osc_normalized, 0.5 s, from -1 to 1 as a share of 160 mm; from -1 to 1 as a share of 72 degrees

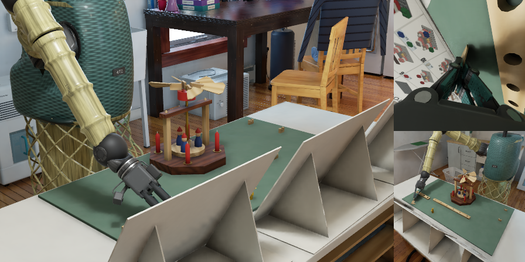R 917 -492 49, 81 12 -58, -48 70 -52, 1. Base. Camera 1743 -1377 702, -61 72 -34, 77 64 -2

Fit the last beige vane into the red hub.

[-0.002, 0.008, 0.002, 0.000, 0.000, 0.000, 1.00, 0.000, 0.000, 0.000]
